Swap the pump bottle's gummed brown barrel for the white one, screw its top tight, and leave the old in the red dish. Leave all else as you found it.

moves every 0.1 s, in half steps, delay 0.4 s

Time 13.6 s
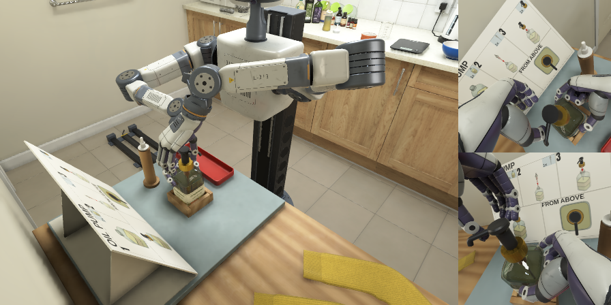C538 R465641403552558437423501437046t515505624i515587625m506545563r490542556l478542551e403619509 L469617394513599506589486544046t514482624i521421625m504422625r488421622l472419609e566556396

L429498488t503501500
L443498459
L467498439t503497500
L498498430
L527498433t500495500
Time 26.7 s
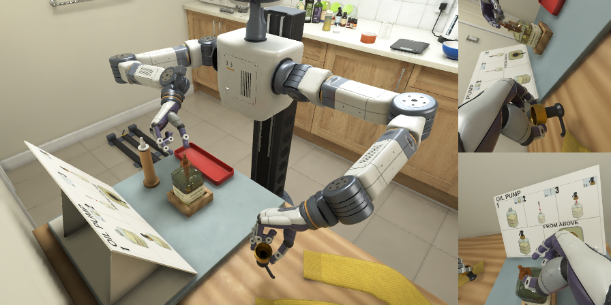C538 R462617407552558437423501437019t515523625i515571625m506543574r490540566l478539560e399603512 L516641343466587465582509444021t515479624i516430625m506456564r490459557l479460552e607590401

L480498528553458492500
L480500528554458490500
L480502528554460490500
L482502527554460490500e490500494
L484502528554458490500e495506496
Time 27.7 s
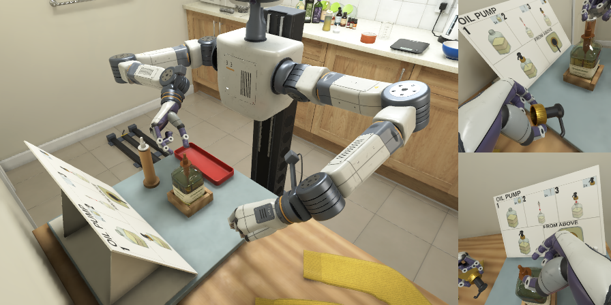C538 R462617407552558437423501437019t515523625i515571625m506543574r490540566l478539560e399603512 L507641361482590540596507527021t515479624i516430625m506455563r490457556l478458551e599582397

L481548535
L491526518
hold
hold
L501518498507500499500
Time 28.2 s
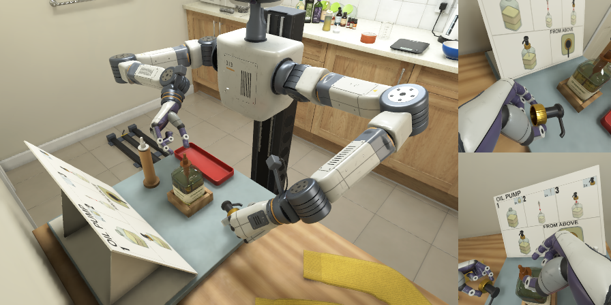C538 R462617407552558437423501437019t515523625i515571625m506543574r490540566l478539560e399603512 L501648372473573563586488550021t515479624i516430625m506455563r490457556l478458551e599584397

L501536498514498497500
L501538498512498496500
L501524498505500498500t502487497i501513497
L500510500t500495499i500504499
L500504500500500500500t500501500i500499500
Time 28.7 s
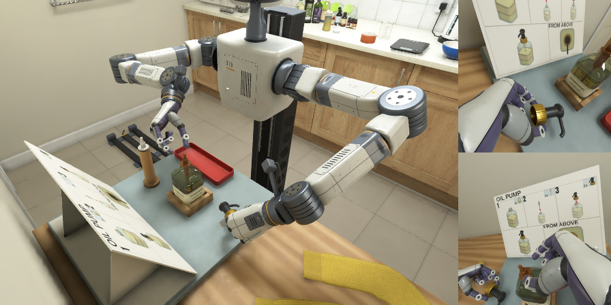C538 R462617407552558437423500437019t515523625i515571625m506543574r490540566l478539560e399603512 L500652374473572564586487550021t515479624i516430625m506455563r490457556l478458551e597584396

L500500500t500503500i501497500
Lt500505500i501495500
Lt500511500i500488500m500501505r500500503l501502504
Lt500508500i499490500m500502507r500501504l500501503
Lm500501509r500502507l501502506
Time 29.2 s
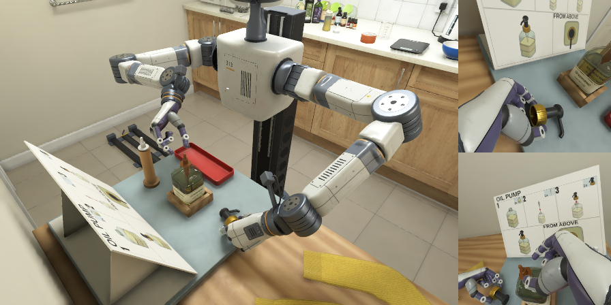C538 R462617407552558437423501437019t515523625i515571625m506543574r490540566l478539560e399603512 L500658374474569568585483550023t515480624i515429625m506455563r490457556l478458551e594586394

Lm500500506r500501504l500501503
Lm500499504r500500504l500500503
Lm500499502r500500502l500500502
Lm500500502r500500502e504512500
Lt500499500r500500502e510518502
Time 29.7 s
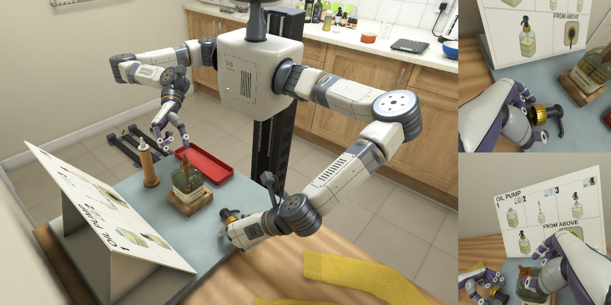C538 R462617407552558437423501437019t515523625i515571625m506543574r490540566l478539560e399603512 L500658374474569568585483550038t515490624i515417625m506457569r490459560l478460554e595586394

Lr500500502l501500501e512522503
Le510524502
L499500502496500498500r500501501
L498494504485502494500l500501501e509506504
L498488506470504488500
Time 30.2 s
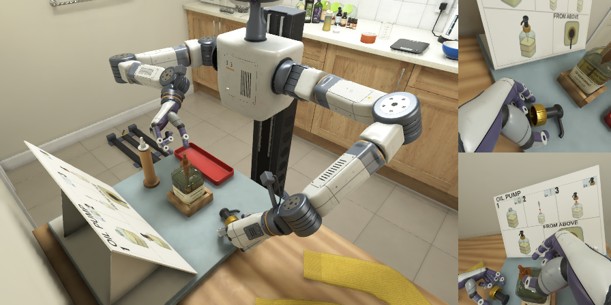C538 R462617407552558437423501437019t515523625i515571625m506543574r490540566l478539560e399603512 L500658374474569568585483550038t515490624i515417625m506457574r490459565l478460558e596588394

L497482507455504479500
L494480510443504475500e503448510
L493478512437506474500e492432510
L493482512435508473500e477422508
L495486511436508472500e465420507
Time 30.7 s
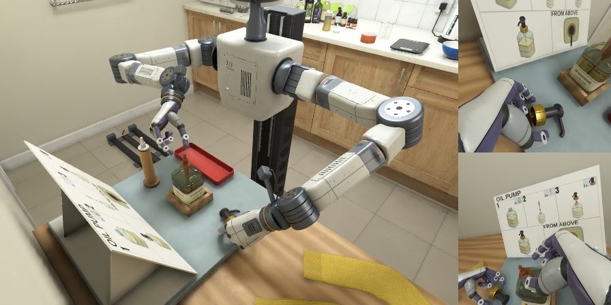C538 R462617407552558437423501437019t515523625i515571625m506543574r490540566l478539560e399603512 L500657374478576561585484550038t515490624i515417625m506457574r490460566l478461560e599590395

L495492511436506472500e452428502
L495496511433506473500e443444496
L494496510437506474500e437460489
L494496508448506479500
L494498504463504485500
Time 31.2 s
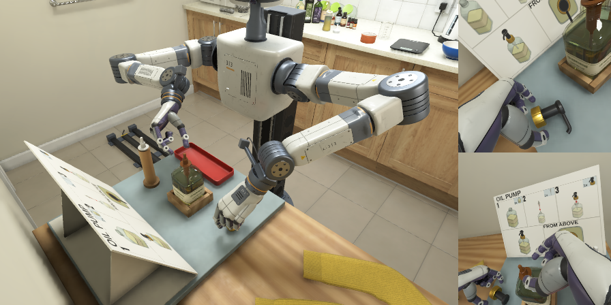C538 R462617407552558437423501437019t515523625i515571625m506543574r490540566l478539560e399603512 L500653375501599513585492552038t515490624i515417625m506457574r490460566l478461560e595574398

L497500501480502492500
hold
hold
L502502501
L501510498498500499500
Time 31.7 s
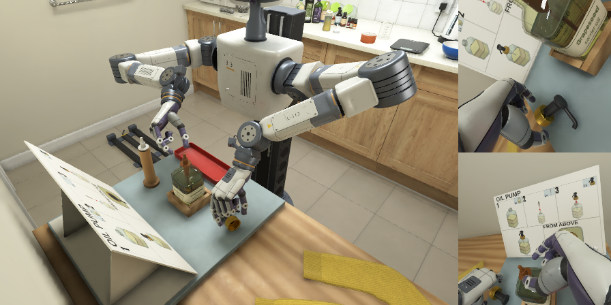C538 R462617407552558437423501437019t515523625i515571625m506543574r490540566l478539560e399603512 L499652376521592466586499550038t515490624i515417625m506457574r490460566l478461560e582564396

L501520498494500498500t500495500i500506500
L501524498491500496500
L502524501493500497500t500495500
L500514500494500498500t500496500i500505500
L500506500t500497500i500504500
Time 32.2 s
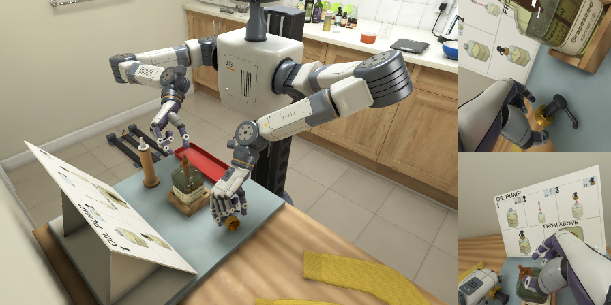C538 R462617407552558437423501437019t515523625i515571625m506543574r490540566l478539560e399603512 L499653376522590462587500550038t515490624i515417625m506457574r490460566l478461560e580564395

Lt500497500i500504500
Lt500496500i500504500
Lt500496500i500504500
Lt500496500i500504500
Lt501500500i500501500
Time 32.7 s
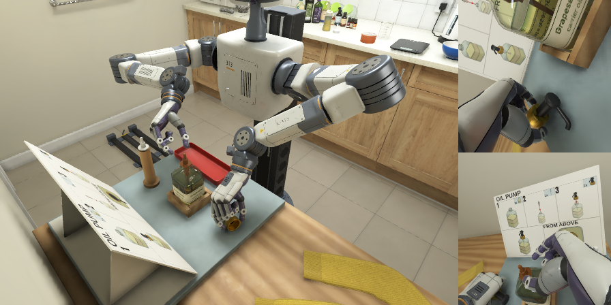C538 R462617407552558437423501437019t515523625i515571625m506543574r490540566l478539560e399603512 L499657376524587457587501550027t515483624i515425625m506457574r490460566l478461560e575566393

Lt501494499i501506499m500500499r500500499l501500499
Lt501487497i501513497m500500497r500500497l501500497
L500490500t501483496i502516496
L500474500t501484497m500500497r500500497
L500448500502500501500t501484497i502517496m500500497r500500497l501499497
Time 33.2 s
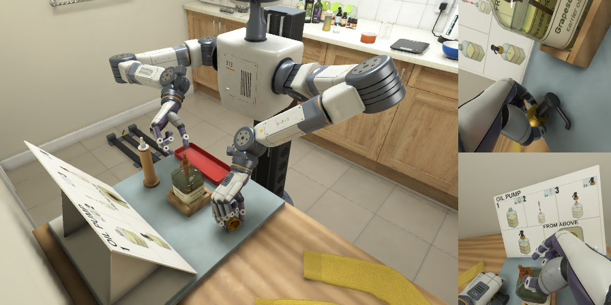C538 R462617407552558437423501437019t515523625i515571625m506543574r490540566l478539560e399603512 L500657376524587457587501550023t515480624i515428625m506457574r490460566l478461560e575566393

L500420500504500502500m500500497
L503408499513498512500m500500497r500500497
L507414499529492525500m500500497r500500497l500500498
L511428494541488536500
L511442494547488543500m500500497r500499497l500500498
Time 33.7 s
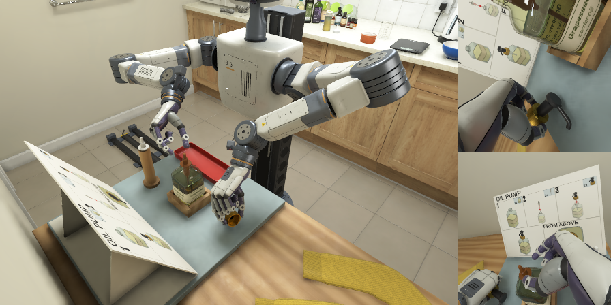C538 R462617407552558437423501437019t515523625i515571625m506543574r490540566l478539560e399603512 L500650375524588458587501550020t515478624i515429625m506457570r490460562l479461556e578563395

L511450494550488547500
L510454496552486547500
L510456496552486547500m500499498r500499499l500499499
L512456496551486545500
L512456496551486545500
